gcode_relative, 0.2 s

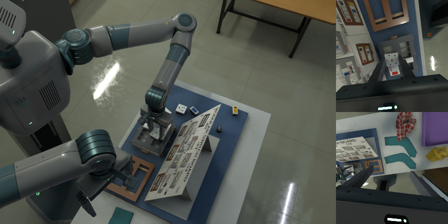R 594 -78 1279, 0 0 -100, 0 -100 0, 128. L 417 307 915, 0 0 -100, -99 -16 0, 44. Base. Camera 892 -219 2133, -35 44 -83, 76 65 3

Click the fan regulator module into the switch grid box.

T2 G91 G1 X1.1 Y-0.6 Z-0.4 A0.0 B-0.1 C1.3 S31.7
